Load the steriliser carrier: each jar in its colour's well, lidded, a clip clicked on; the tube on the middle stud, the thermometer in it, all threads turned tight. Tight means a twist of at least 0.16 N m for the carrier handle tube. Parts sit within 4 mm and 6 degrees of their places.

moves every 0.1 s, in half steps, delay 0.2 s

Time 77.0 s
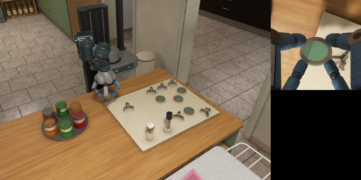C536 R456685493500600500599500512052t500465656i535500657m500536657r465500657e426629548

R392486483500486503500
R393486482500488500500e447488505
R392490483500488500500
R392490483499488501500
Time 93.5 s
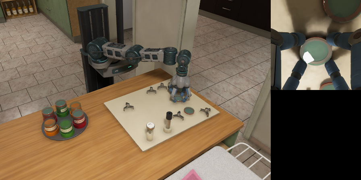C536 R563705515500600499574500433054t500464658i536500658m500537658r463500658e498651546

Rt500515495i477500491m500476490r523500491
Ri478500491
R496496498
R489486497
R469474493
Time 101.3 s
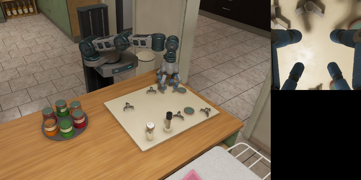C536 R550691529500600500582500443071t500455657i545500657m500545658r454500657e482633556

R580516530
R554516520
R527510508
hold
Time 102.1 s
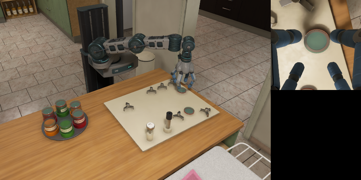C536 R571695536500600500583500444071t500455657i545500657m500545658r454500657e502638556

R503528500
R503544500
R501550501
R500540500t500511500i488500500m500488500r511500500
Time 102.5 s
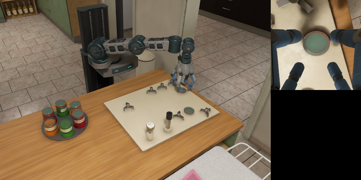C536 R571698536500600500583500444071t500455657i545500657m500545658r454500657e503640556

R501526501
R500512500t500511500i488500500m500488500r511500500
Rt500499500i495500500m500499500r499500500
Rt500502499i496500498m500494498r505500498
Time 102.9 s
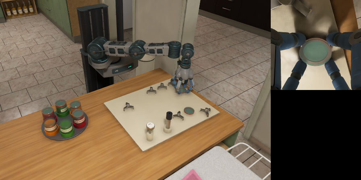C536 R572706537500600500583500444054t500464657i536500658m500537658r462500657e503648556

R500504500t500508497i487500495m500484494r514500495
Rt500515495i479500491m500476491r523500492
R499500499t500515495i478500491m500476490r523500491
R499490499
R493474496
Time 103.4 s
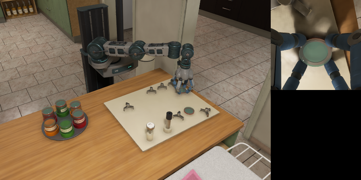C536 R572706537500600500583500444052t500464657i535500657m500536657r463500657e503649556

R475454488500504500500
R451444477500508500500
R426448465
R409458459499502501500
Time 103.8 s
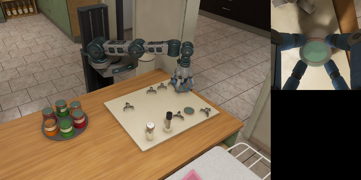C536 R571703536500600500583500444051t500465657i534500657m500535657r464500657e501645556

R401470453
R401480453
R398486453500500503500
R397488451
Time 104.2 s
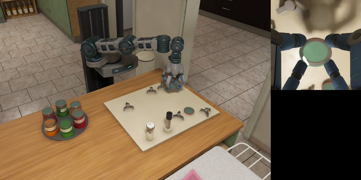C536 R555693528500600499581499441051t500465657i534500657m500535657r464500657e487639555

R398492450499502501500
R398492450
R397492451499504501500
R397490451
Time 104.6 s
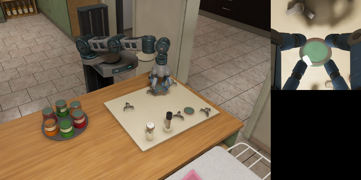C536 R534690518500600498581499441051t500465657i534500657m500535657r464500657e471638554

R397492451499504501500
R398490453499504501500
R400490451500504503500
R398490450500504503500
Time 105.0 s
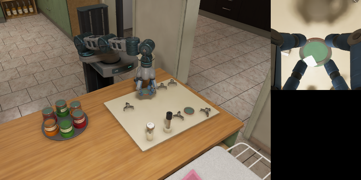C536 R510688507499600497579498439051t500465657i534500657m500535657r464500657e457637554

R398492450499504501500
R397492451
R397490451499502501500
R397492451499504501500
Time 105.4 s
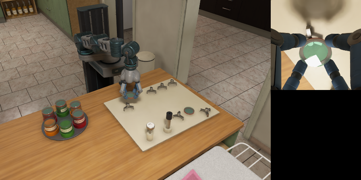C536 R489686496498600496578499437051t500465657i534500657m500535657r464500657e446636552

R400490451497502503500
R398490453
R398490450
R398490450499500501500
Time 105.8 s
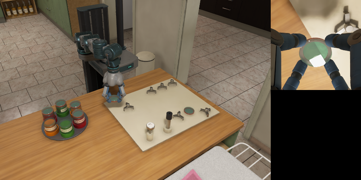C536 R470685488498600495577498436051t500465657i534500657m500535657r464500657e435635548

R400492451
R398492453496498501500
R397490451496496501500
R397490451
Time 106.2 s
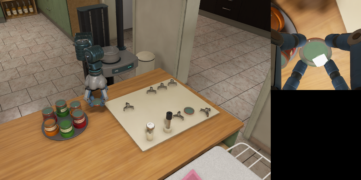C536 R446682476497600494577499436051t500465657i534500657m500535657r464500657e424633543

R400492451499496501500
R398492450497494503500
R398494450497494503500
R398498450497494503500
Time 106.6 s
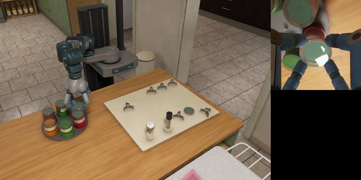C536 R425681466497600493579498439051t500465657i534500657m500535657r464500657e415632536

R403506451496492501500
R411514457496492501500
R435522468
R461526479
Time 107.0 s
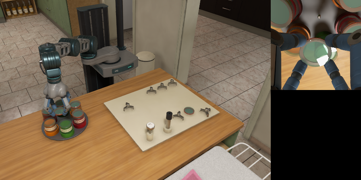C536 R403681456497600491582497443051t500465657i534500657m500535657r464500657e408632529

R483518488m499476491r522500492
R493506496500502503500m499476491
Rm499476491
Rm499476491
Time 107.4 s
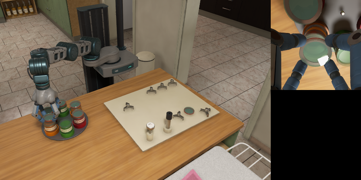C536 R394686451497600490583497445051t500465657i534500657m500535657r464500657e406636525

Rm499476490
R501504499m499476490
R500512497m499476490
R500518497m499476490
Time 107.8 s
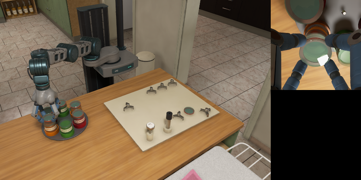C536 R393685451496599491583498444051t500465657i534500657m500535657r464500657e407637524

R499518499m499476490
R500514500m499476490
R500508500499500499500m499476490
R501506501t500507498i489500496m499488496r511500497
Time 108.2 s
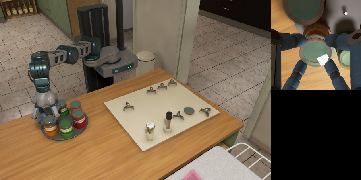C536 R393689450496599491583498444051t500465657i534500657m500535657r464500657e406641523

Rt500499500i501500500m500500501r501500500
R500502500t500498500i502500500m500502500r498500500
Rt500496500i504500500m500504500r496500500
Rt500494500i507500500m500506499r495500499
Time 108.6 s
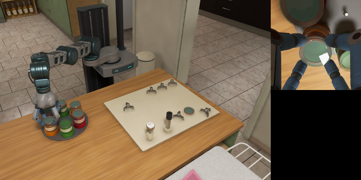C536 R393690451497599490583497444053t500464657i535500657m500536658r463500657e405641524

Rr495500500
Rr498500500
Rm500501500
hold
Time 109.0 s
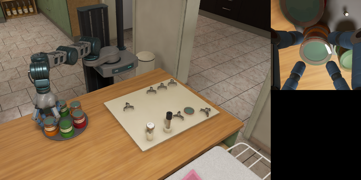C536 R393690450497599490583497444065t500458657i541500657m500542657r458500657e406641524

hold
R503482500
R510464502500498500500t500497500i503500500m500503500r497500500
R541452509500494500500
R574458515500490500500m500502500
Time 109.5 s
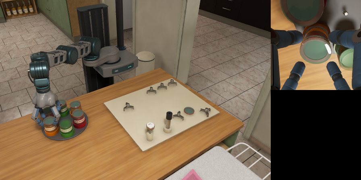C536 R394688450497599490583497444067t500457657i543500657m500543657r457500657e406640524

R598472520500494500500
R610486524501500499500
R615498524
R617504525502502496500
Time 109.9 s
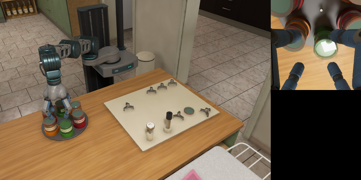C536 R406681453497599490585497448072t500454657i545500657m500545657r454500657e410633526

R617508525502504496500
R615510524
R617510523503502497500
R615510524504500496500
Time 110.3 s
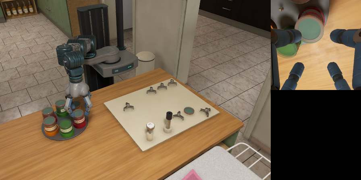C536 R433681458498599490584496446072t500454657i546500657m500545657r454500657e419633530

R615508524
R615508524
R615510524501500499500
R614510522503500497500
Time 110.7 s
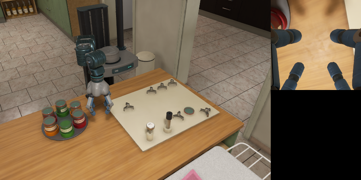C536 R454683463499600492583496445072t500454657i546500657m500545657r454500657e431634531

R614508522
R615508524
R614508525501500499500
R614508522
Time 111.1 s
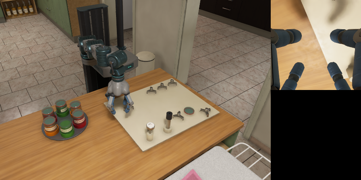C536 R481685468500600493583496445072t500454657i546500657m500545657r454500657e444635530

R614508522
R614508522501498499500
R615508524e578510501
R614508522501500499500e582512503
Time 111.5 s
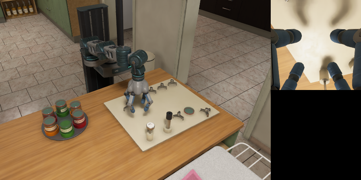C536 R502686472501600494583496445072t500454657i546500657m500545657r454500657e459637530

R615508524
R612508524500502500500
R614508522
R614508522500502500500
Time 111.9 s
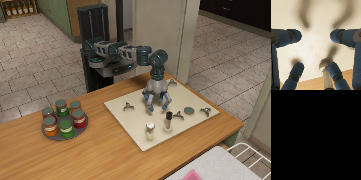C536 R526688477501600496584496445072t500454657i546500657m500545657r454500657e476638530

R615510524500504500500
R614510522
R611512522499504499500e597510511
R604514521499504499500
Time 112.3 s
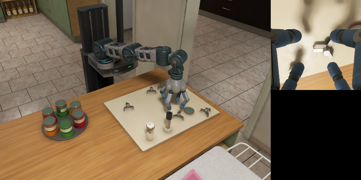C536 R549690482501600497582497443072t500454657i546500657m500545657r454500657e495640530

R580516516500502500500
R556516510500498500500
R525510504
R507502499499498499500
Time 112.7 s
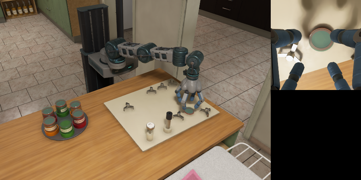C536 R571694487501600498581498442072t500454657i546500657m500545657r454500657e515642534

R500500497
hold
hold
hold
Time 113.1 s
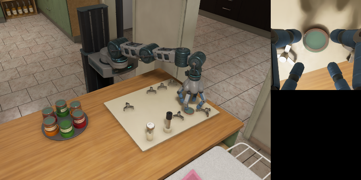C536 R573695487501600497582497443072t500454657i546500657m500545657r454500657e519643535

R497518500
R499538501
R499550501
R500546500t500505500i495500500m500494500r505500500
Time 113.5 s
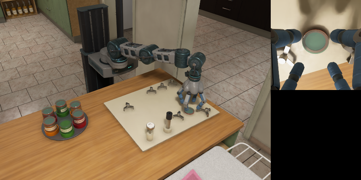C536 R574696487502600497582497443072t500454657i546500657m500545657r454500657e519645535

R500532500t500511500i489500500m500488500r511500500
R500520500t500511500i489500500m500488500r511500500
Rt500504500i496500500m500497500r504500500
Rt500502499i495500498m500494498r505500498
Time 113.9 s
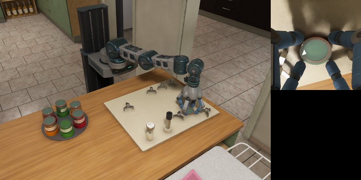C536 R574705487501600497582497443057t500462657i539500657m500538657r461500657e518653533

Rt500508497i487500495m500484494r514500495
R500502500t500513495i479500492m500476491r522500492
Rm500478491
Ri481500493
R500494500
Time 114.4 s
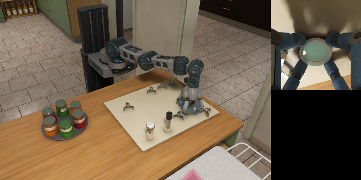C536 R573706487502600497582497443052t500464656i535500656m500536657r464500657e518654533

R500480500
R490460498500502500500
R472440493500504500500
R443436485500506500500
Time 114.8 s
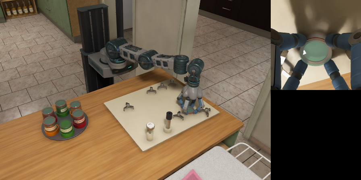C536 R573704487501600497582497443052t500465656i535500656m500535657r464500657e518653533

R413448477500508500500
R393468474500510500500e402458471
R386482472501510499500e396466476
R385488473501510499500e397472484
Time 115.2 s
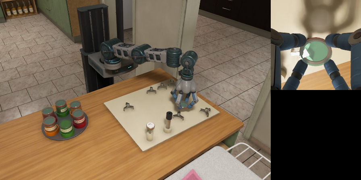C536 R560692484501600496579497439052t500465656i535500656m500535657r464500657e508643531

R385490473503510500500
R386490472503512500500
R386490472503512500500
R385490473501512501500
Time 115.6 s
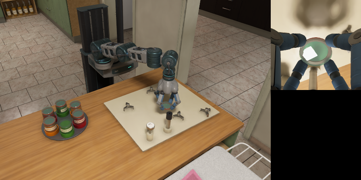C536 R536689478501600496574496433052t500465656i535500656m500535657r464500657e487638527

R385490473501512501500
R388490473501514501500
R386490472501514499500
R386488472501512499500
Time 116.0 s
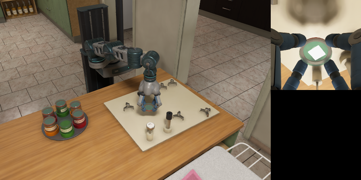C536 R513687472501600496568497427052t500465656i535500656m500535657r464500657e469635526

R386490472501512501500
R388488471501514501500
R388490471500514500500
R386488472500514500500
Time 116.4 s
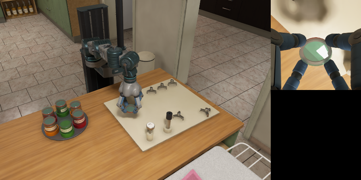C536 R489685466500600496561497421052t500465656i535500656m500535657r464500657e454632526

R386488472500514500500
R389490472500512500500
R386490472500512500500
R385488473501512501500
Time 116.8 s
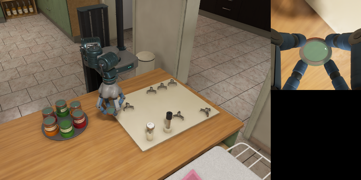C536 R469683461501600497553497416052t500465656i535500656m500535657r464500657e441629525

R386488472500512503500
R389490472499512501500
R388494471499512501500
R389500472499510501500
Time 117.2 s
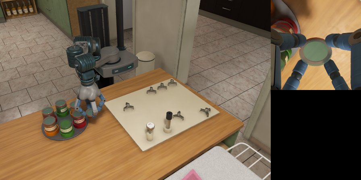C536 R442681455500600497545497411052t500465656i535500656m500535657r464500657e430627524

R395508472499510501500
R413516477499508501500
R440524482500506503500
R469522488500504503500
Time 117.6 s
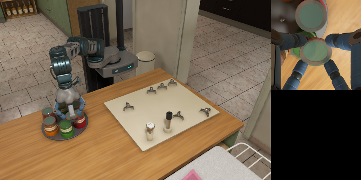C536 R419682450500600497538497408052t500465656i535500656m500535657r464500657e423627521

R489512494
hold
R501498499
hold
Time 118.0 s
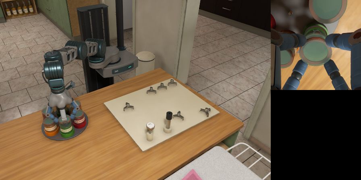C536 R413686448499600497536497407052t500465656i535500656m500535657r464500657e421631519

hold
hold
R500508500
R500516500
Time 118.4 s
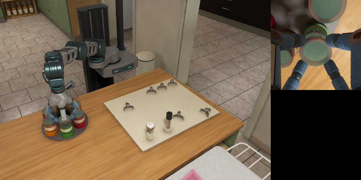C536 R413685448499600497536497407052t500465656i535500656m500535657r464500657e421632519

R500522500
R499520501
R501514501
R500508500t500508497i486500495m499483494r515500494
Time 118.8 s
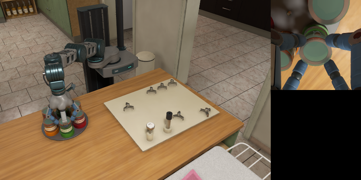C536 R413689448499600497536497407052t500465656i535500656m500535657r464500657e419635518

Rt500503499i495500498m500494498r505500498
Rt500499500i501500500m500501500r499500500
Rt500497500i503500500m500503500r497500500
Rt500496500i504500500m500504500r496500500
